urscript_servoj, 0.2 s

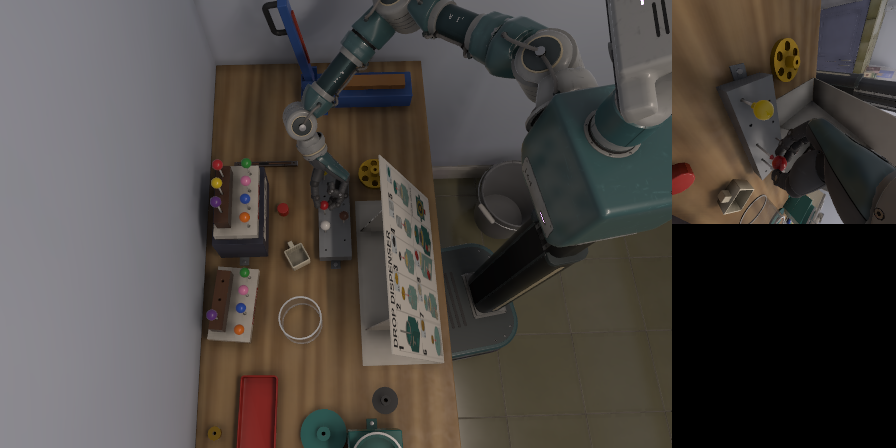R joints 56 58 -91 85 -60 64 -11, 441 -186 98, 33 69 -64, -92 7 -39, 17, tips 15 29 124, 24 62 125, 6 61 125, -10 40 63, -21 39 57. Torso joints 873. Camera 514 282 1268, -7 -33 -94, -98 19 1
servoj([0.9838, 1.0056, -1.5875, 1.4783, -1.0474, 1.1180, -0.1903])
rq_move(209)
set_thumb([0.015, 0.029, 0.124])
set_index([0.024, 0.062, 0.125])
set_middle([0.006, 0.061, 0.125])
set_ring([-0.010, 0.040, 0.063])
set_little([-0.021, 0.039, 0.057])
set_torso([0.873])

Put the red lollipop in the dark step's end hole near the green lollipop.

servoj([1.0370, 1.0520, -1.5836, 1.5723, -1.0774, 1.1321, -0.0856])
rq_move(249)
set_thumb([0.016, 0.033, 0.123])
set_index([0.023, 0.059, 0.124])
set_middle([0.006, 0.058, 0.124])
set_ring([-0.010, 0.040, 0.060])
set_little([-0.021, 0.040, 0.055])
